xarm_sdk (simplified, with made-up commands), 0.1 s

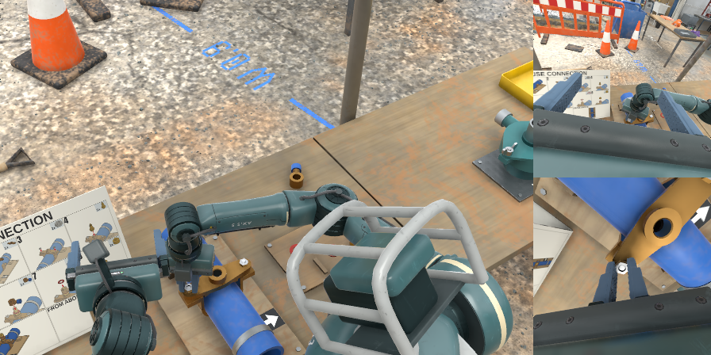R 461 129 151, 1 1 -100, -60 -80 -1, 16. L 330 291 535, 90 -33 -29, -35 -94 -1, 110. Base. Camera -317 457 1327, 58 -39 -71, -54 -84 2
right.set_servo_cartesian([460.7, 129.4, 151.2, -179.3, -0.4, -37.0])
right.set_gripper_position(125)
left.set_servo_cartesian([329.7, 291.2, 534.6, -177.1, -73.1, -23.0])
left.set_gripper_position(850)
base.move(0.0, 0.0, 0.0)

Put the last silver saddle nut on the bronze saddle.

right.set_servo_cartesian([460.7, 129.4, 150.2, -179.4, 0.0, -55.7])
right.set_gripper_position(84)
left.set_servo_cartesian([330.1, 291.2, 534.6, -177.1, -73.1, -23.0])
base.move(0.1, 0.0, 0.0)
